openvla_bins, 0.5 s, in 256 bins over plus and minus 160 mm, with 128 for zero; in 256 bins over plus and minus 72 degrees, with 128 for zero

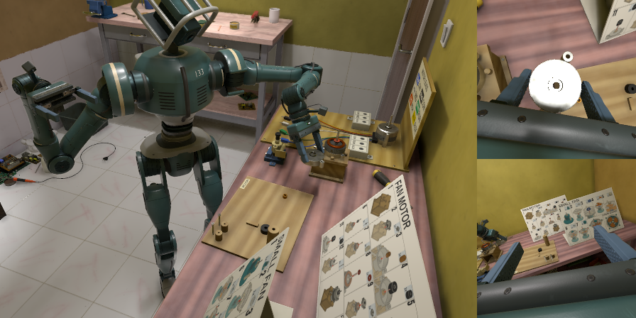R -438 -136 914, 84 38 -38, -53 49 -69, 110. L 251 -15 1150, 34 93 14, -74 36 -57, 76. Base. Camera 804, 3 -82 -57

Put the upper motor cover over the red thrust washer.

128 128 128 128 128 128 255 182 62 155 127 135 133 167 128 128 128
